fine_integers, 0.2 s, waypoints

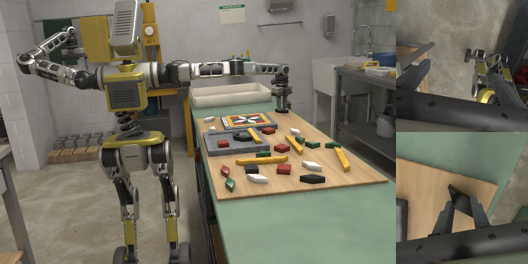R 181 -777 900, 0 0 -100, 54 -84 0, 30. L 281 339 1179, 0 0 -100, 0 -100 0, 110. Base. Camera -1591 -357 1368, 95 3 -31, 0 -100 -8
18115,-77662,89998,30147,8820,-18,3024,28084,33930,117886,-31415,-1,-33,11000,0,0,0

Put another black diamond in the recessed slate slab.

18121,-77663,91359,30151,8807,-13,1987,28083,33938,117884,-31415,-2,-32,11000,-16,0,1
